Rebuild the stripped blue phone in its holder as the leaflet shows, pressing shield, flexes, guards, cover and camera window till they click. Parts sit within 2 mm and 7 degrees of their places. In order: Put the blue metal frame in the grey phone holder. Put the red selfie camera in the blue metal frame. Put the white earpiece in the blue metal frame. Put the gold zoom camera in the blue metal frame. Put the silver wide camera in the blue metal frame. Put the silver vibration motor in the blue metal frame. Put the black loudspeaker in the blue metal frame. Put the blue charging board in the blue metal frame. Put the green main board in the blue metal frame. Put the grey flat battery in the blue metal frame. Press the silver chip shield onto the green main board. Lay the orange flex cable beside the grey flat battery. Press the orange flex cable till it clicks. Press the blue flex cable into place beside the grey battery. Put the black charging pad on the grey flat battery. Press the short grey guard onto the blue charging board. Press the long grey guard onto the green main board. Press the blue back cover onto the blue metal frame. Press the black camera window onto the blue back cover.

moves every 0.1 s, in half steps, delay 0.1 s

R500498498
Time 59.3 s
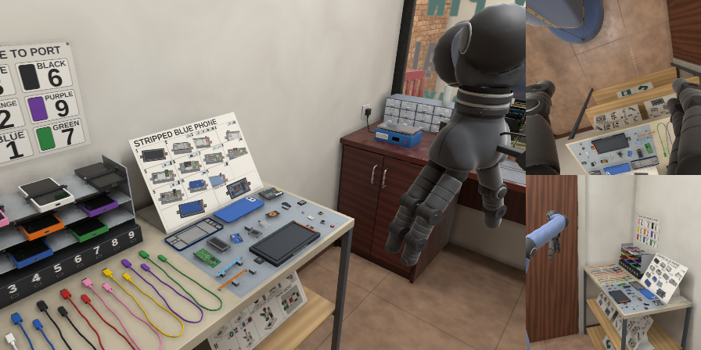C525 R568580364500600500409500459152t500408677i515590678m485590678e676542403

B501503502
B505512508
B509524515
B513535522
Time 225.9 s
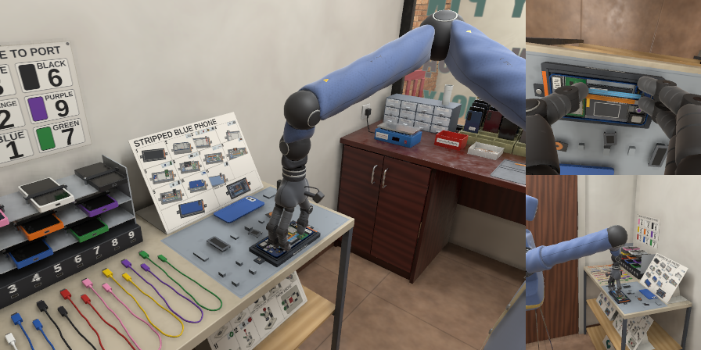C525 R520649464500600500437499422068t500454676i515542677m485547678e615523502

hold
hold
R500500498
R500504498500502498500
R500506498
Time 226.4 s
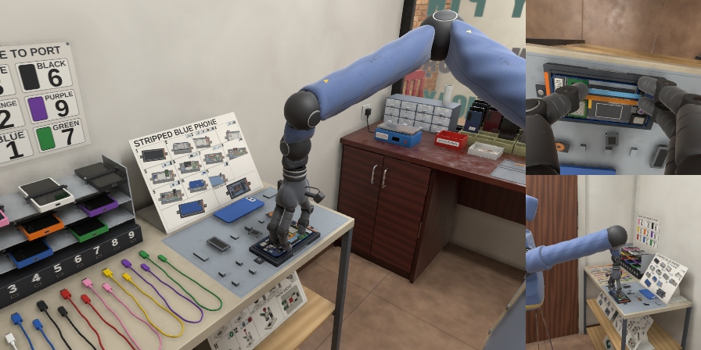C525 R520649464500600500437500423068t500454676i515542677m485547678e614524501

R498506496500500500500
R500504496
hold
R500500498
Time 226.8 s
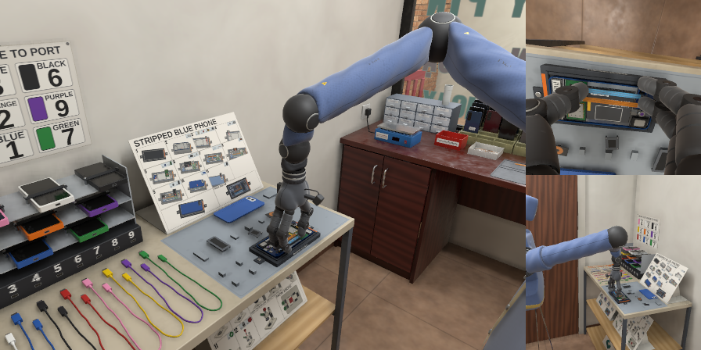C525 R520651464501600499436500423068t500454676i515542677m485547678e614524502

hold
R500502498
R500504498
R500506498
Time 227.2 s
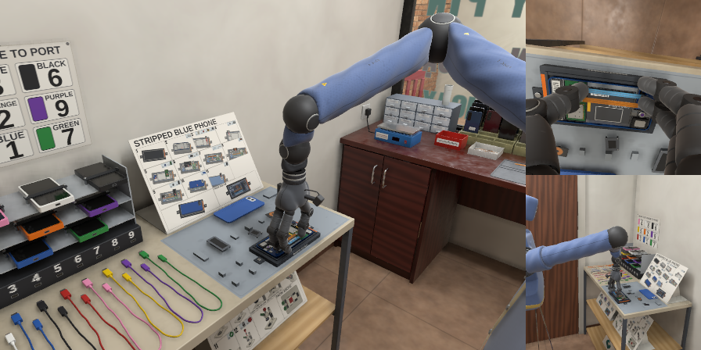C525 R520651464500600499436500423068t500455676i515542677m485547678e614525502

R500510498
R500512498
R500516498t500503500
R500516498
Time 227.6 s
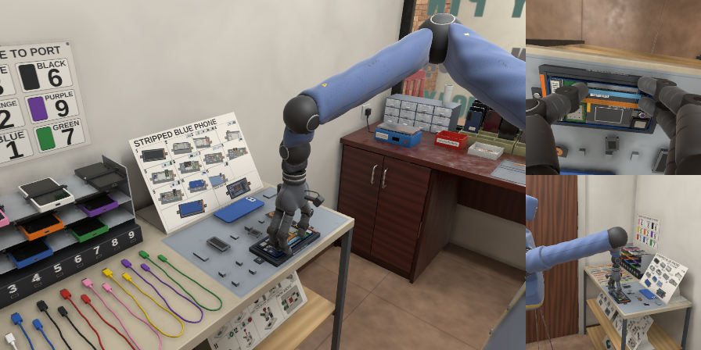C525 R520652464500600500436500423068t500454676i515542677m485547677e614526502

R500516498
hold
hold
R502508498
R502500498t500502500i500501500m500498501e498496498
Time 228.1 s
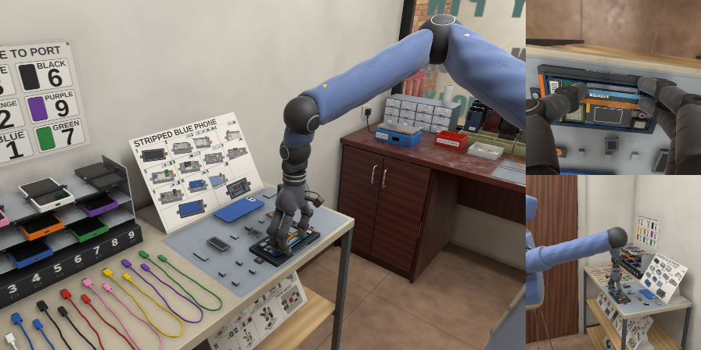C525 R520652464500600500436500423068t500454676i515542677m485547677e614526502

R500496498t500498500i500505500m500500501
R500494496t500495500i500507500m500502501
R500492496i500506501
R500492496
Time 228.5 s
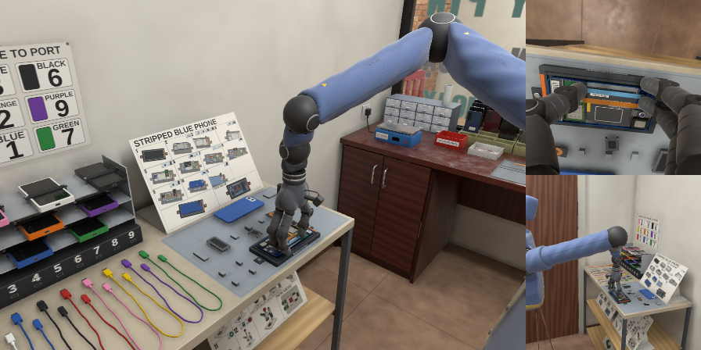C525 R520651464500600499436500423075t500451676i515548678m485548678e614524502

R500490498
R500488498
R500490498
hold
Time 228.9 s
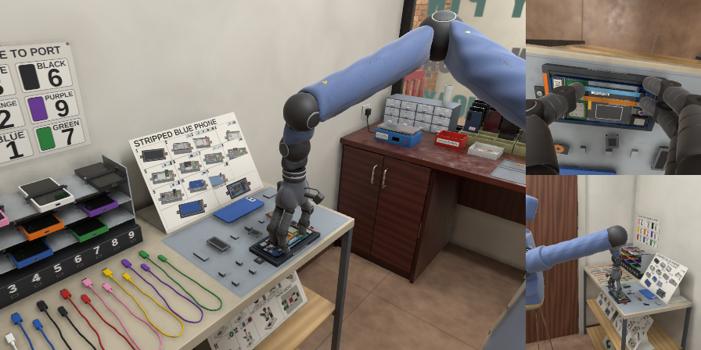C525 R520650464500600499436500423077t500450676i515549678m485549678e614523501

hold
R500494498t500504501i500496500m500496500
R498490500t500512501i500488500m500488500
R496488510500502500500t500512500i500488500m500488500
R491490526500504500500t500512500i500488500m500488500
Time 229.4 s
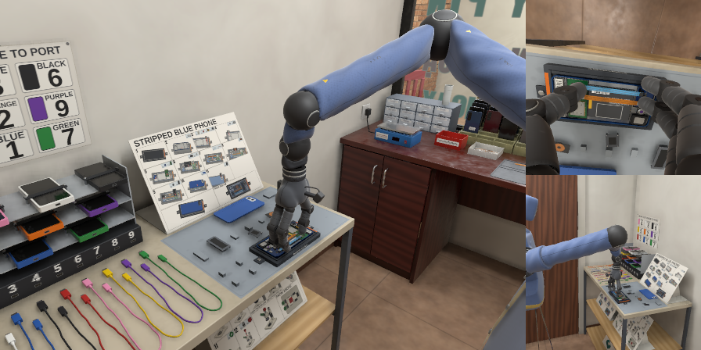C525 R520649465501600499436500423063t500457677i515542678m485542678e615523501

R484492551500510500500t500513500i500487500m500488500
R477496575500514500500t500511500i500488500m500488500e504508504
R472498591502514500500t500508498i500493498m500494499e500508502
R470498597502516500500t500503500i500497500m500498500e494512502
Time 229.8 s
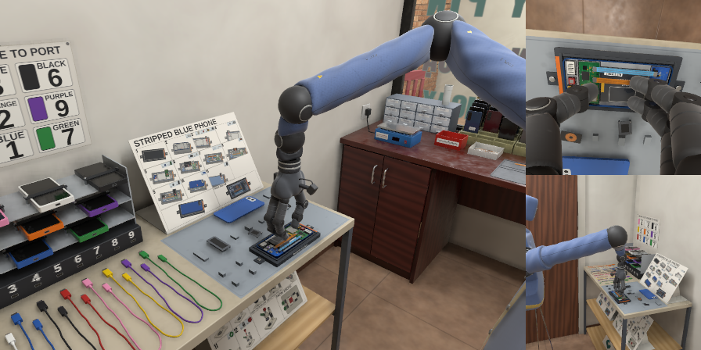C525 R516648478501600499431500428034t500471677i515528678m485528678e615524502

R470498599502518500500t500506498i500495499m500496499e490516504
R470496597502516502500t500515495i500488497m500488497e484514501
R472500591504514502500t500502500i500498500m500498500
R477504583504514500500t500495502i500503501
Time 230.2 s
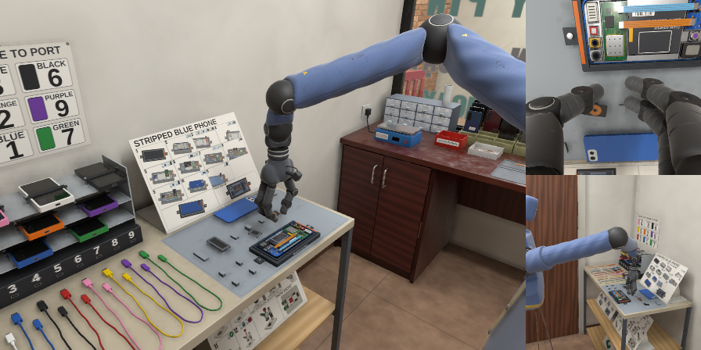C525 R509648499500600499423499437016t500482673i515520676m485521676e613526502

R482508561502510500500m500505502
R489510536502506500500
R496510512
R498508502
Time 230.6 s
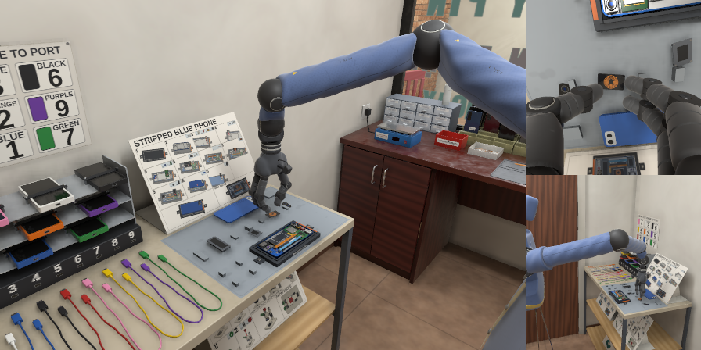C525 R505650511501600499419500442028t500474676i515525678m485525678e610529502

hold
hold
hold
hold
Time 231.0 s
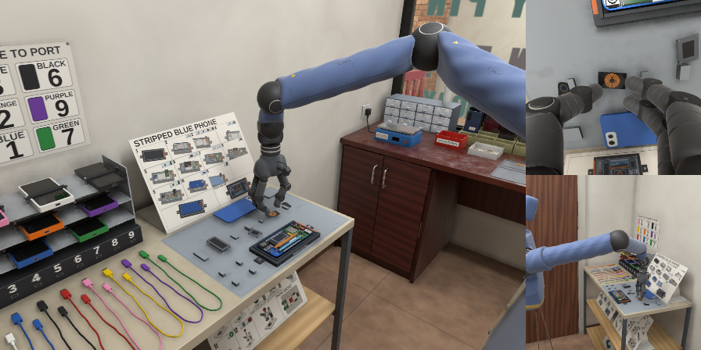C525 R505651511500600500419500442029t500474676i515525678m485525678e609530502

R500504496
R500510498
R500512498
R498510498
R498506496
